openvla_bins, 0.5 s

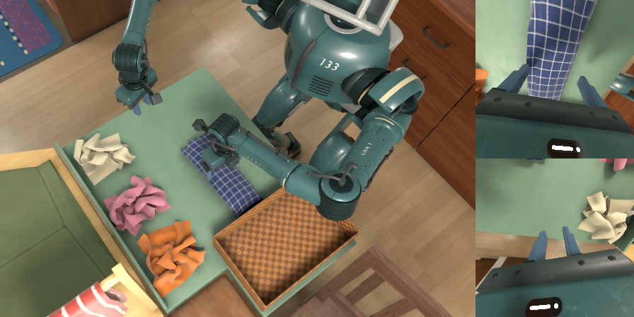R -262 -144 1257, -4 42 91, -55 75 -37, 31. L -38 19 1260, -4 41 91, 79 -54 28, 96. Base. Camera 1212, 4 -42 -91

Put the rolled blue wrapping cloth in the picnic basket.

128 128 128 128 128 128 72 128 131 136 128 128 128 223 128 128 128
